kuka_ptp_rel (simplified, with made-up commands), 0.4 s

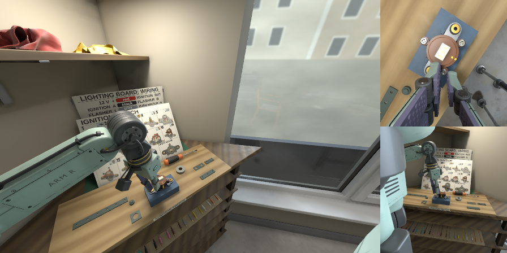R joints -59 99 57 131 -115 -98 -25, 550 -76 104, 10 -14 -98, -80 -60 0, 8. Torso joints 586. Base. Camera 236 -44 484, 77 -43 -47, -48 -87 0

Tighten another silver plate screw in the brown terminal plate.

PTP_REL {A1 -2.78, A2 8.95, A3 2.38, A4 2.01, A5 -0.86, A6 6.50, A7 -26.59}
GRIP(12.5)
